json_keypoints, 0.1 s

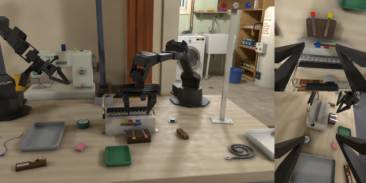R 331 -165 211, 9 73 -68, 95 14 27, 66. L 437 97 114, -18 -1 -98, -2 -100 2, 66. Camera 1313 -89 470, -94 19 -30, 20 98 1
{"right": {"points": [320.4, -252.7, 292.2, 289.6, -171.0, 199.4, 371.6, -159.2, 222.4]}, "left": {"points": [459.4, 98.8, 231.8, 436.4, 54.4, 114.5, 438.2, 140.4, 113.2]}}

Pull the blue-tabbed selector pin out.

{"right": {"points": [320.4, -252.8, 292.2, 289.6, -171.1, 199.3, 371.6, -159.3, 222.4]}, "left": {"points": [462.2, 94.4, 211.1, 434.6, 52.4, 94.0, 442.5, 138.0, 93.0]}}
